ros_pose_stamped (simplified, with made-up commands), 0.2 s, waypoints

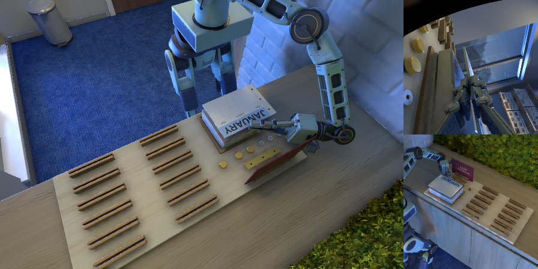R 489 -97 97, -56 -83 1, 1 1 100, 3. Base. Camera 716 -445 687, -41 26 -87, 49 87 3
pose: {position: {x: 0.4892, y: -0.0966, z: 0.0973}, orientation: {x: 0.672, y: -0.204, z: -0.208, w: 0.681}}
gripper: {position: 0.0033}
base: {forward: 0.0000, left: 0.0000, turn_left: 0.000}

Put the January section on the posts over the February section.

pose: {position: {x: 0.4912, y: -0.0984, z: 0.0945}, orientation: {x: 0.672, y: -0.202, z: -0.207, w: 0.682}}
gripper: {position: 0.0000}
